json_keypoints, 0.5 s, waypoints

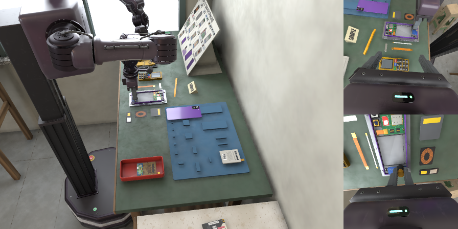R 270 4 46, -1 -4 -100, -16 -99 4, 16. L 356 170 114, -10 -66 -74, -99 15 0, 105. Base. Camera 209 -1009 947, 16 67 -72, 97 -26 -2
{"right": {"points": [270.7, 8.5, 166.4, 272.8, 21.8, 45.8, 267.1, -14.1, 47.2]}, "left": {"points": [368.3, 250.1, 202.6, 294.5, 179.9, 113.7, 417.7, 160.9, 113.8]}, "base": [0.0, 0.0, 0.000]}

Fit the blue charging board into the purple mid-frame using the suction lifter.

{"right": {"points": [271.5, 14.9, 148.8, 271.7, 14.5, 28.3, 268.5, -5.1, 30.1]}, "left": {"points": [368.1, 249.5, 203.0, 294.3, 179.5, 113.9, 417.5, 160.5, 114.1]}, "base": [-0.1, 0.0, 0.000]}
